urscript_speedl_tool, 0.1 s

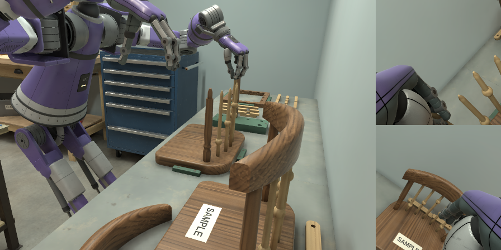R -78 80 583, 0 100 0, 93 0 -36, 96, tips 15 -12 123, 21 106 124, 4 106 125, -13 107 122. L 171 181 1012, 8 100 1, -80 5 59, 0, tips 15 -39 125, 25 -52 126, 7 -56 127, -10 -39 59. Base. Camera 448, 1 35 94, 100 -2 0

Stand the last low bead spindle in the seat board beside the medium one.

speedl(in_tool([0.000, 0.000, 0.000, 0.00, 0.00, 0.00]), a=5) # right
rq_move(0) # right
set_thumb([0.000, 0.000, 0.000]) # right
set_index([0.000, 0.000, 0.000]) # right
set_middle([0.000, 0.000, 0.000]) # right
set_ring([0.000, 0.000, 0.000]) # right
speedl(in_tool([-0.004, -0.009, 0.011, 0.00, 0.00, 0.00]), a=5) # left
rq_move(255) # left
set_thumb([0.000, 0.000, 0.000]) # left
set_index([0.000, 0.000, 0.000]) # left
set_middle([0.000, 0.000, 0.000]) # left
set_ring([0.000, 0.000, 0.000]) # left
set_base([0.000, 0.000, 0.00])
